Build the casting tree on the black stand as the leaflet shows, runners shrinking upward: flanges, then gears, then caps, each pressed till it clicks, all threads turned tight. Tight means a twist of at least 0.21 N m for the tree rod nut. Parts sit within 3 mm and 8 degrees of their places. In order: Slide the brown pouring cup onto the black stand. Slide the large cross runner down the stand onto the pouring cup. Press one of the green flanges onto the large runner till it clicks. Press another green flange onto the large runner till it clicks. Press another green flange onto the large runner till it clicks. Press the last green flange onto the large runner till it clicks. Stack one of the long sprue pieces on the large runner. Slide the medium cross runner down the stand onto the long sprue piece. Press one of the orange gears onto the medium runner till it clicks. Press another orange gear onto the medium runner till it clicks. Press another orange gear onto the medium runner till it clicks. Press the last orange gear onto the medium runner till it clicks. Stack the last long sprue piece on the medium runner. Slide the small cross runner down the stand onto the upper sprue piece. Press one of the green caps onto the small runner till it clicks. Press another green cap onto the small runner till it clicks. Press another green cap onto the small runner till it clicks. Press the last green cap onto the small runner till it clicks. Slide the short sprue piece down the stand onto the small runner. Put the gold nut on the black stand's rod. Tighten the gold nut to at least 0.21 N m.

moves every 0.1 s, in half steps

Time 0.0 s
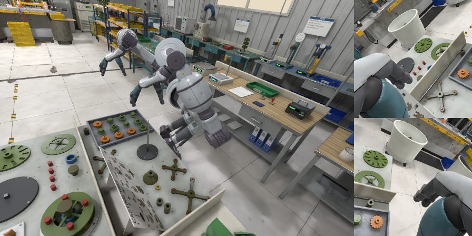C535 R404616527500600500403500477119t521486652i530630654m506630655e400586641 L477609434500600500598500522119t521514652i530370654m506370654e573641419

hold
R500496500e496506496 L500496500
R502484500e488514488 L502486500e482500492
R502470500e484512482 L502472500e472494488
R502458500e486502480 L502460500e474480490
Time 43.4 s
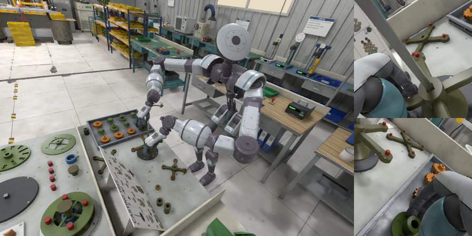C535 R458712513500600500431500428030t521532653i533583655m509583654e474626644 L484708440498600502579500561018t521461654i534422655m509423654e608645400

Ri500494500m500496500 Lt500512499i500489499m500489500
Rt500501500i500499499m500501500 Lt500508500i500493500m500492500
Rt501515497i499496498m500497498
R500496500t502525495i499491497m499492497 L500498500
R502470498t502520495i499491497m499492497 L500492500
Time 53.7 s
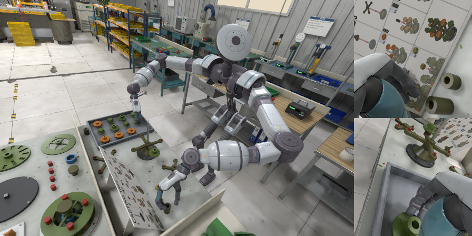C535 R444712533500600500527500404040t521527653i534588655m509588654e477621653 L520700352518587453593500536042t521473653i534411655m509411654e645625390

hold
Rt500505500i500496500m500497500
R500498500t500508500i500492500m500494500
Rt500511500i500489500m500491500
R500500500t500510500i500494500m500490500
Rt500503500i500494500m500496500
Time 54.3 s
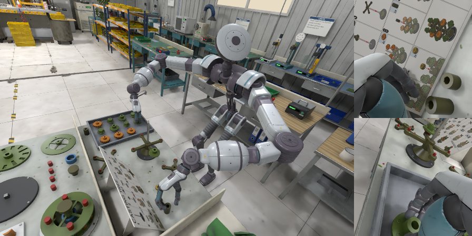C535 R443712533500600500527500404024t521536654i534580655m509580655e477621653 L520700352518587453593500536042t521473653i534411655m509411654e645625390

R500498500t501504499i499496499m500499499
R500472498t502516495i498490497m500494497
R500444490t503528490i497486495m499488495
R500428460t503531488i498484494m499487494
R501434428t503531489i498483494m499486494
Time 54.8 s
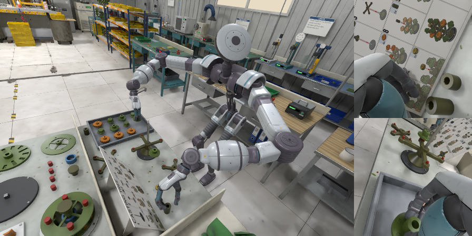C535 R443702528500600500527500404020t521538653i534579655m508579654e477619652 L520700352518587453593500536042t521473653i534411655m509411654e645625390

R501452400t503529489e461488424
R499470386e459492412
R499480382e459496400
R501482382e465500402
R501478382e469498400
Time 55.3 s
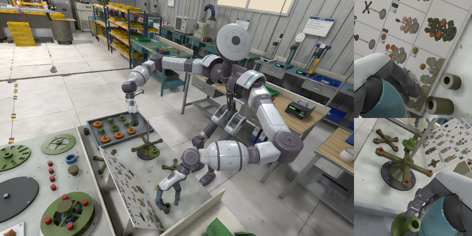C535 R443695500501600501527500404020t521538653i535578655m508579654e467617630 L519700352518587453593500536042t521473653i534411655m509411654e645625390

R501480382e473498396
R499480382e479500398
R499480382e483496394
R501482384e487496392
R501482384e493496392
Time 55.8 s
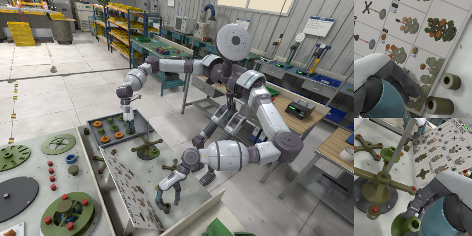C535 R443690470501600501527500404020t521538653i535578655m508579654e462617603 L520700352518587453593500536042t521473653i534411655m509411654e645625390

R501480384e497496388
R499480386e503496392
R501486404e505498406
R499488426e507498430
R500492460
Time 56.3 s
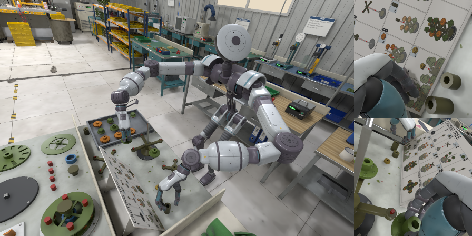C535 R443686446501600501527500404020t521538653i535578655m508579654e463616578 L520700352518587453593500536042t521473653i534411655m509411654e645625390

hold
hold
hold
hold
R520506490498500500500
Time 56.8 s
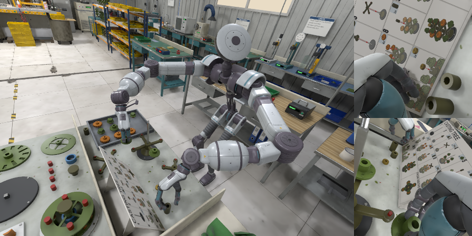C535 R443686446500600500527500404020t521538653i535578655m508579654e463616577 L520700352518587453593500536042t521473653i534411655m509411654e645625390

R542510481
R556512475
R554512477498500500500e502498492
R542520483e502502492
R524526490e502510494
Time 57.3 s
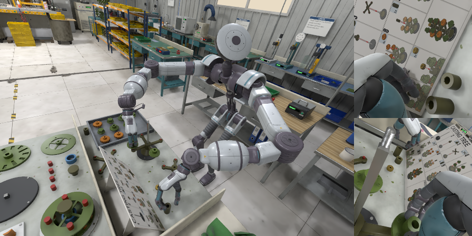C535 R455690441500600499527499404020t521538653i535578655m508579654e463616575 L520700352518587453593500536042t521473653i534411655m509411654e645625390

R510530496e502516494
R502528498i496482494e502514498
R500522500
R500522502 L500500500
R500522502
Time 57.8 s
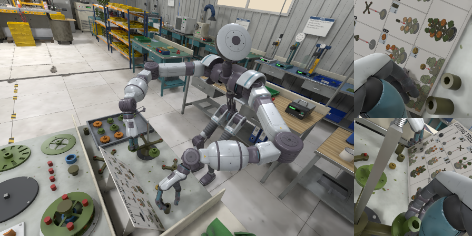C535 R456695440500600498527498404020t521538652i534578655m508579654e464619574 L520700352518587453593500536042t521473653i534411655m509411654e645625390

R498530502
R498530502
R498526504t504529490i498483495
R500514502
R500500502
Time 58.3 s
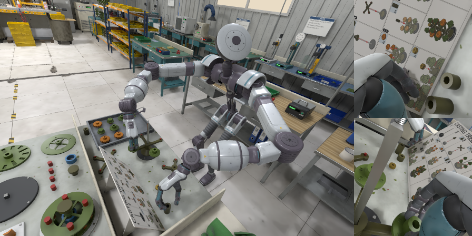C535 R456695440501600498527498404020t521538652i535578655m508579654e464620574 L520700352518587453593500536042t521473653i534411655m509411654e645625390

R502488500
R502478500e498484502
R502480498e498484498
hold
hold
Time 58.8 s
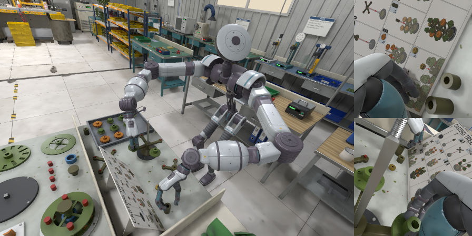C535 R456693440501600499527499404020t521538653i535578655m508579654e464618574 L520700352518587453593500536042t521473653i534411655m509411654e645625390

hold
hold
R498502500t502515496i498492498m500493498
R498512500t500499500i500499500m500499500
Ri500501500m500501500
R500498502
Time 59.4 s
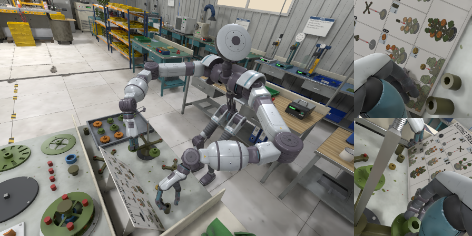C535 R456694440500600498527498404023t521536653i535579655m508580654e464619574 L519700352518587453593500536042t521473653i534411655m509411654e645625390

R500470502t500500499i500501500m500501500
R496446508500502500500i500501500m500501500
R474446532500510500500t500496500i500505500m500505500e492464536
R451470563500520500500t500492501i499510499m500509500e491468566
R429500585500528498500i499508499e491482582
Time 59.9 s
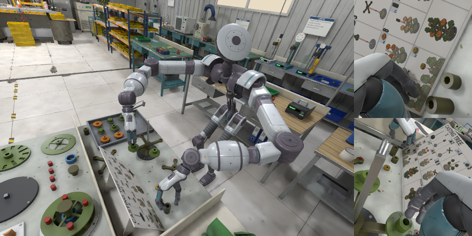C535 R451685446500600498520499402032t521533653i535584655m508585654e462613581 L520700352518587453593500536042t521473653i534411655m509411654e645625390

R427520593500530498500m501503500e493494586
R425526593500530498500i499501500e497498586
R427524591502530500500t501499500i499500500e501496582
R427522591502530500500e503496574
R427524591502530500500e505498570
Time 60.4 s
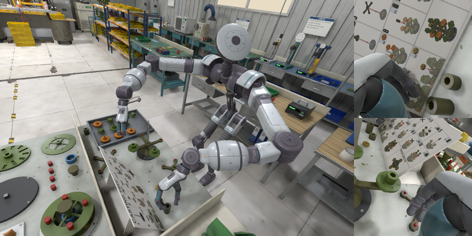C535 R433691469501600499494499400040t521528653i534589655m509588654e462612601 L519700352518587453593500536042t521473653i534411655m509411654e645625390

R425524593500530500500e507498570
R425524591500530500500e509498568
R425526593500530500500e509500562
R427524591502530500500e511502558
R427522591502530502500e511500552
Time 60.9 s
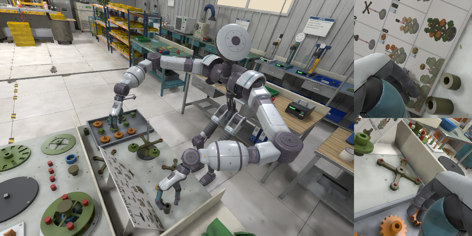C535 R414697492501600499468499405040t522528653i534589655m509588654e464612618 L519700352518587453593500536042t521473653i534411655m509411654e645625390

R429524587502528502500e511500544
R439522577500524500500e508502536
R453516559500518500500
R474510532500510500500
R490502512502504502500
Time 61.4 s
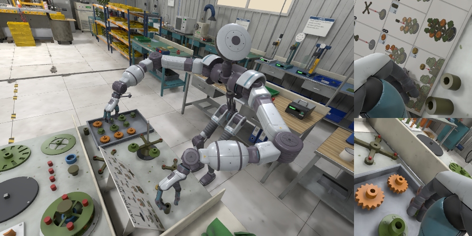C535 R401701508501600499452500412040t522528653i534589655m509588654e466613626 L519700352518587453593500536042t521473653i534411655m509411654e645625390

hold
hold
hold
R512510482
R524520468
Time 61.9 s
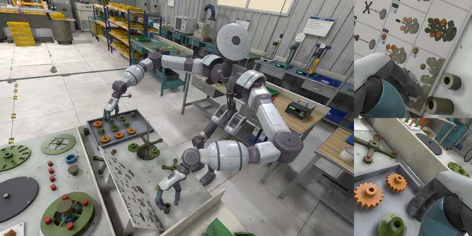C535 R401701508500600500451500413040t522528653i534589655m509588654e466613625 L519700352518587453593500536042t521473653i534411655m509411654e645625390

R524540470
R510550488
R502550500e498516488
R498534502
R500518502
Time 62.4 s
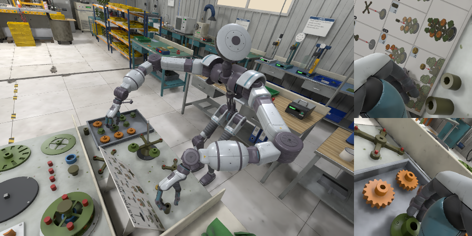C535 R404712504500600500451500413040t522528653i534589655m509588654e465617621 L519700352518587453593500536042t521473653i534411655m509411654e645625390

hold
R500500498
hold
hold
Rt500503500i500497500m500497500
R500498500t500507500i500493500m500493500
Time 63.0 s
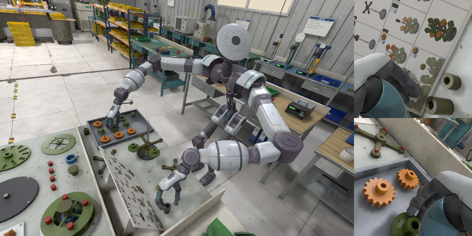C535 R404713504500600500451500413040t522528653i534588655m509588654e465617621 L519700352518587453593500536042t521473653i534411655m509411654e645625390

Rt500510500i500490500m500490500
R500500500t500511500i500489500m500489500
Rt500503499i500498499m500499499
R500498500t501513496i499495498m499495497
R502476500t502525491i498491496m499490495
